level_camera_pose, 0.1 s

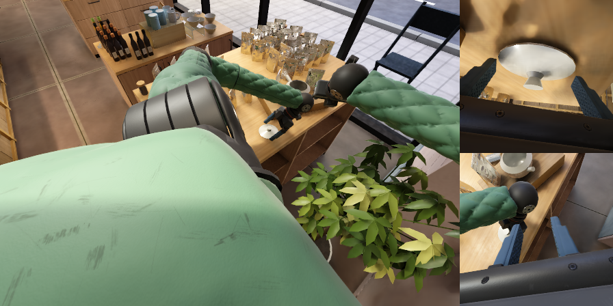R 334 461 570, 17 75 64, 97 0 -25, 42. L 198 757 684, -63 77 -9, 13 -1 -99, 110. Camera 780, 0 82 58, 100 1 0
R584615393517575564597500475042 L549689421437577491513499401110

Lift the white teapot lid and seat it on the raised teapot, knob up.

R584615392 L549691421437577491513500401110
